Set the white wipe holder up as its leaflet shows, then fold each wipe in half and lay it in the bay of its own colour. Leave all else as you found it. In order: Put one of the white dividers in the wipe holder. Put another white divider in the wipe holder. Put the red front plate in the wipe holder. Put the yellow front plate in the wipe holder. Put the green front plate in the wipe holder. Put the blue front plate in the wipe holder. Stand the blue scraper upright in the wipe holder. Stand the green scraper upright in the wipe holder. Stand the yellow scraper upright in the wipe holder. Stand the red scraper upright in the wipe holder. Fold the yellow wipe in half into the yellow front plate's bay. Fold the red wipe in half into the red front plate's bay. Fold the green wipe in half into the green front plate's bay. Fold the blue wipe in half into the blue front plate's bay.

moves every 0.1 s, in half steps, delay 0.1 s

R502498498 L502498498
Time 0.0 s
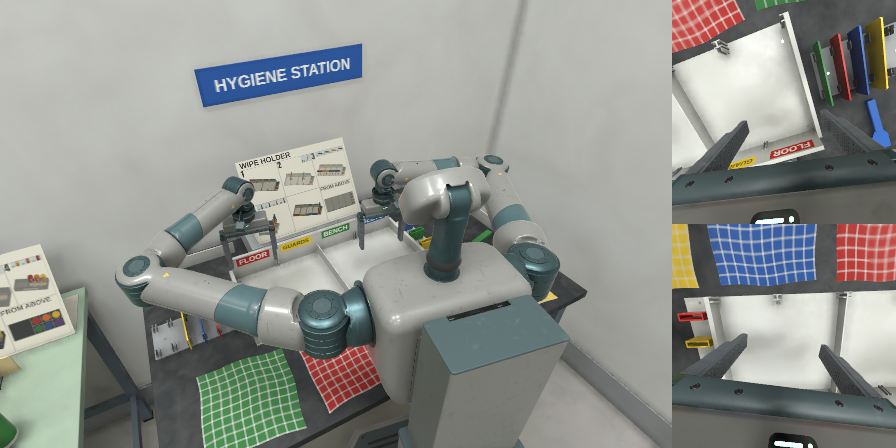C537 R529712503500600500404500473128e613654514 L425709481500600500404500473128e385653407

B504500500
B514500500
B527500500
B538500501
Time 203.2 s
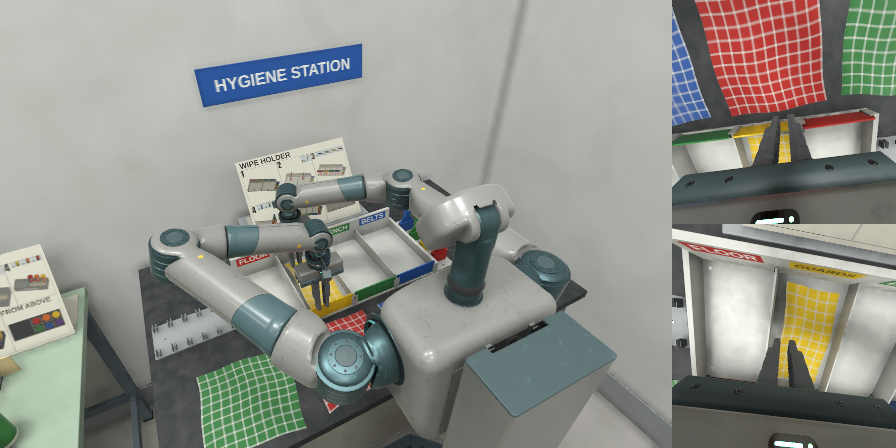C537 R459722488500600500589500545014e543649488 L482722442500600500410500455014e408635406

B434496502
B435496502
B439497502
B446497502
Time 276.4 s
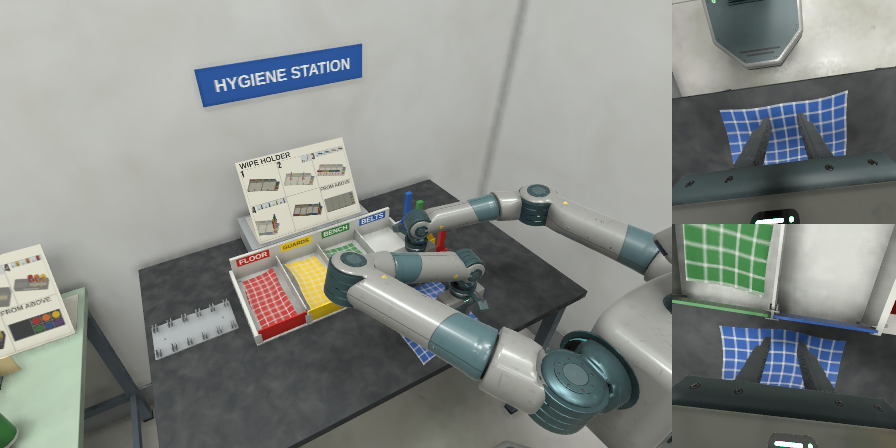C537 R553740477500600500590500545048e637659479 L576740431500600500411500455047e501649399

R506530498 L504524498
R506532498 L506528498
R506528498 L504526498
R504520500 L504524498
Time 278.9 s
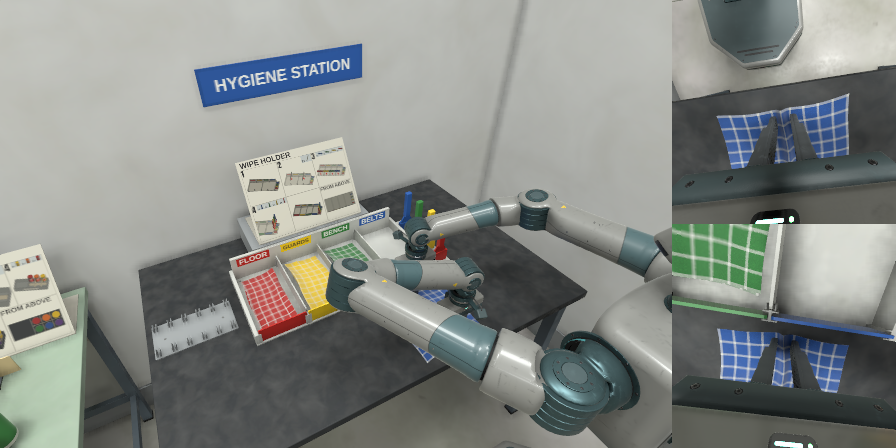C537 R553747477500600500589500545023e637664479 L576747431500600500410500456023e502655401

hold
R504502500500500500494 L502502498502500500494
R504502500500500500500
R502502498500500500497 L500502498500498500497
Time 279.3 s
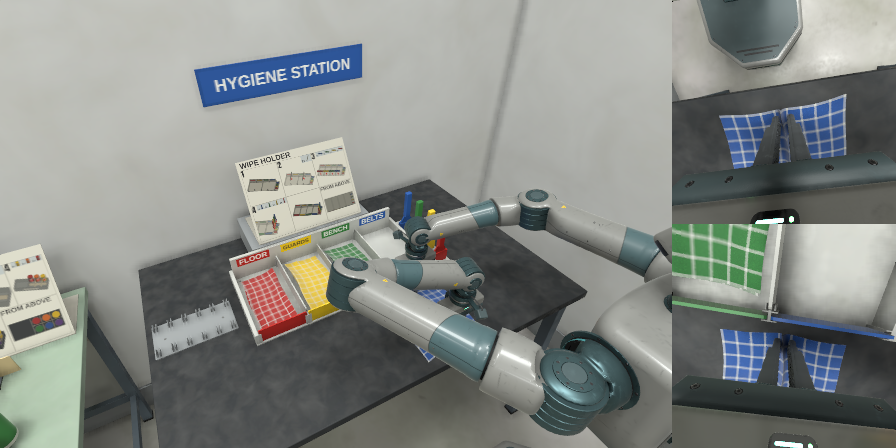C537 R553747477500600500589500545014e637664479 L577747431500600500410500456013e502655401

hold
R502502498500500500497 L502502500500500500497
L502502500500500500500
R504502500500500500495 L502502500500500500495
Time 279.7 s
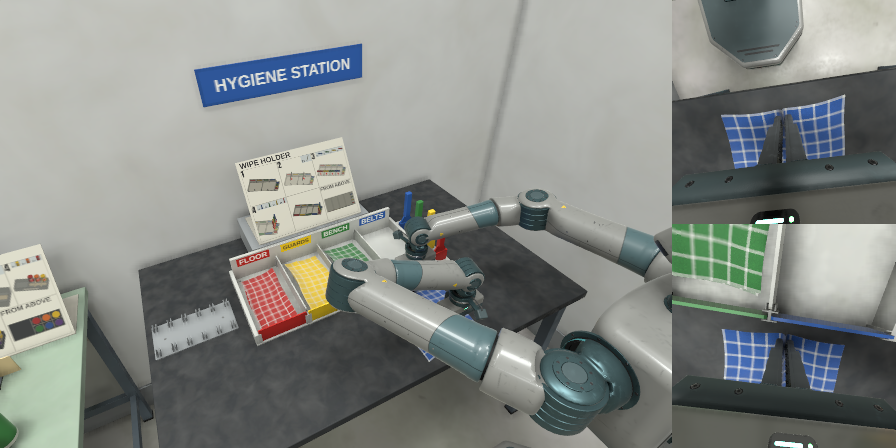C537 R553747477500600500589500545006e637664479 L576747431500600500410500456006e502655400

hold
R504502500
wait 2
R504500500
R504496500 L502496500
R504484498 L502484498
R502468498 L502470498
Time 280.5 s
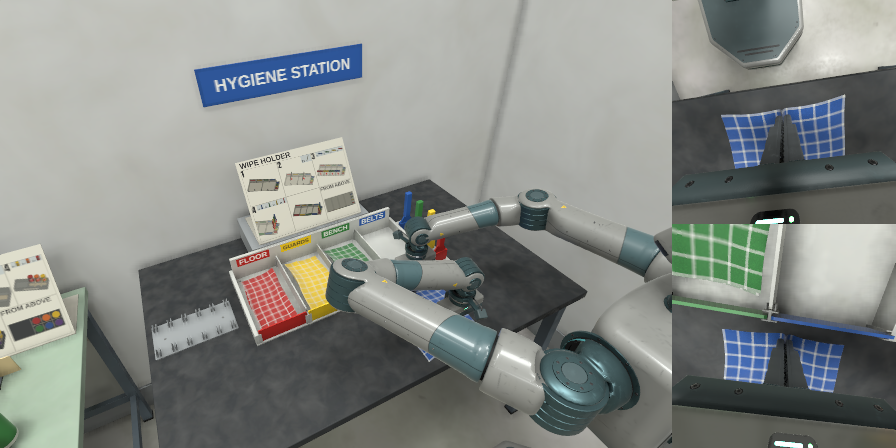C537 R553747477500600500589500546002e637664479 L576747431500600500410500456002e502655400

R502452498 L502454498
R502444498 L502444498
R504440498 L504440498e500456494
R504440500 L502440500e504454496
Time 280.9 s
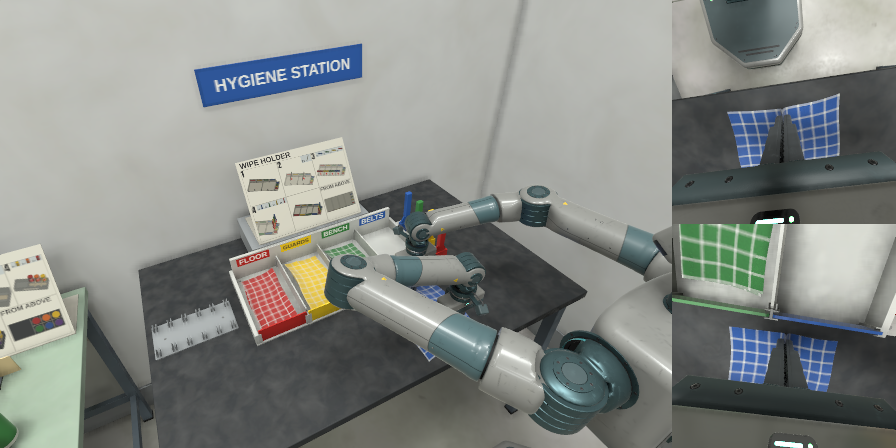C537 R553741477500600500589500545002e638660479 L576741431500600501410500456002e501651400

R502438500 L504440500
R502438500 L502438500
R502438498 L502438498
R502436498 L502438498
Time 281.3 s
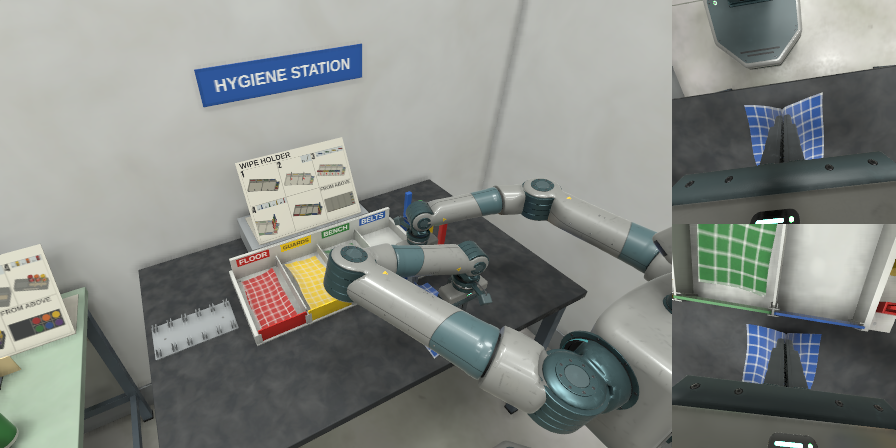C537 R553732477500600500589500545002e638655480 L576732431500600500410500456002e501644399

R502436498 L504436498
R502434498 L504434498
R504432498 L504430498
R504428498 L502428500e504452486
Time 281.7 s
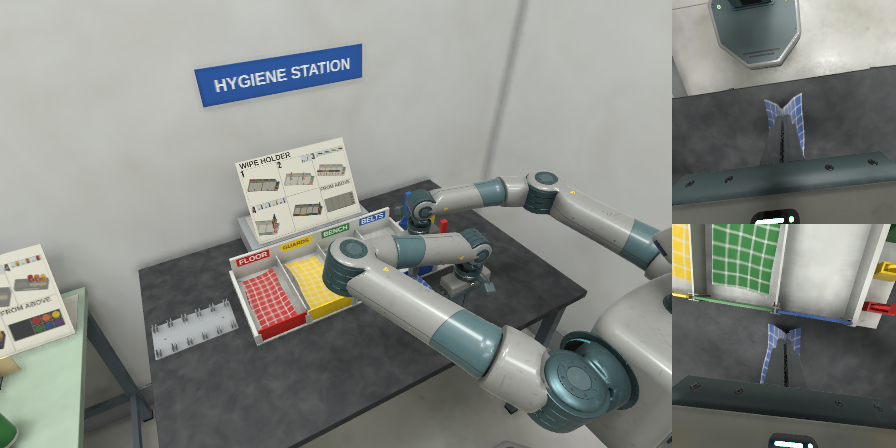C537 R553722477500600500589500545002e639649479 L576722431500600501410500456002e501637397

R502424500 L502426500
R502422498 L502424500
R502426498 L504428498
R502434498 L504434498
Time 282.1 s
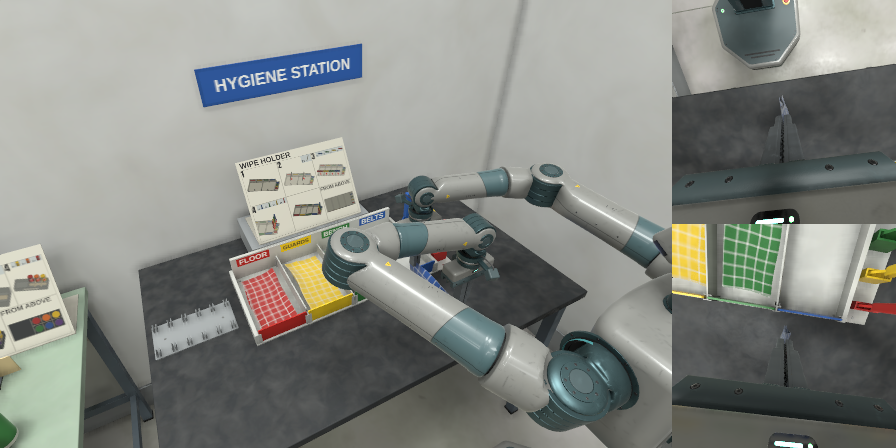C537 R553710477500600500589500545002e639642479 L576710431500600500410500456002e502629394

R504452498 L504452498
R504470500 L502470500
L502486500
L502494500
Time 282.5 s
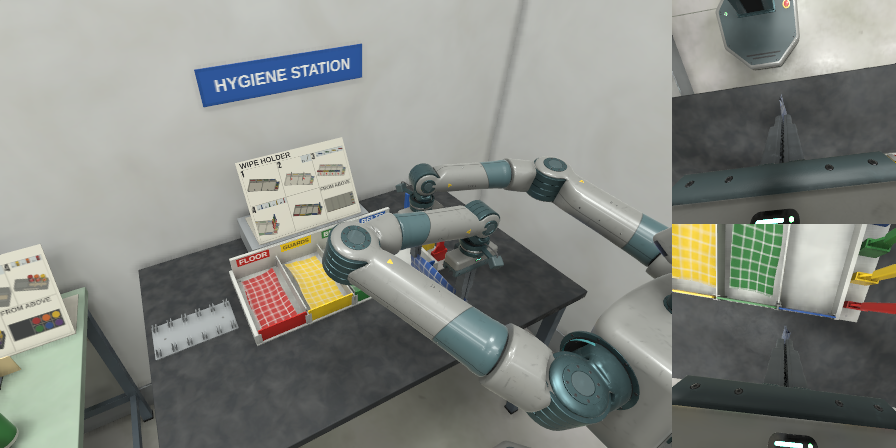C537 R553702477500600500589500546002e639638478 L576702431500600500410500456002e502625392

hold
hold
B501500500
B505501500
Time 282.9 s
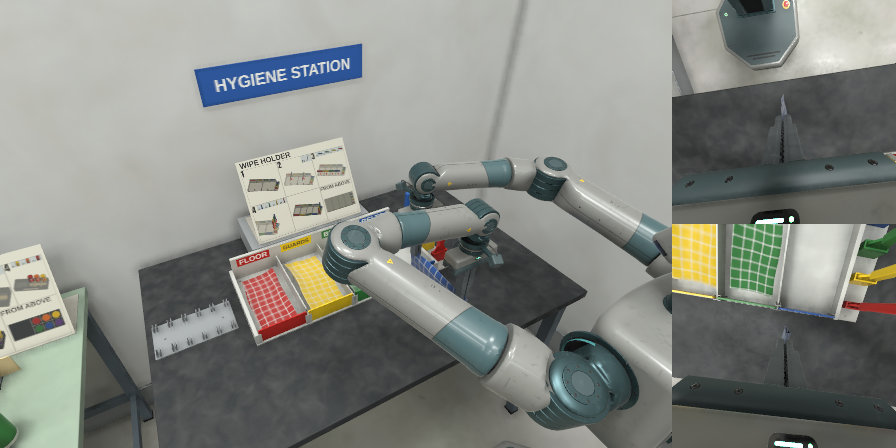C537 R553701477500600500589500545002e639637478 L576701431500600500410500456002e502624392

B512502500
B521504500
B529505500
B535507499
